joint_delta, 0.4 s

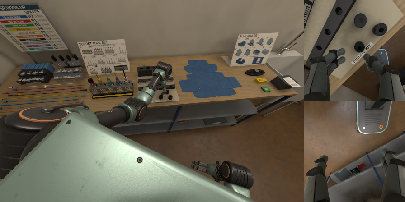R joints -36 10 135 8 -98 -83, 227 -259 47, 1 0 -100, 1 100 0, 126, tips 0 -75 146, 12 74 147, -12 74 147. L joints 39 -7 60 -7 -98 68, 615 184 92, 2 3 -100, -43 -90 -3, 44, tips 0 31 145, 12 -30 147, -12 -30 147. Torso joints 869. Base. Head 24 57. Camera 117 28 737, 50 23 -84, 41 -91 0

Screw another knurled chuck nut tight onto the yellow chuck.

R500500500500500500500t500500500i500500500m500500500 L511493455514524538499t500500500i500500500m500500500 B500500500 E500500
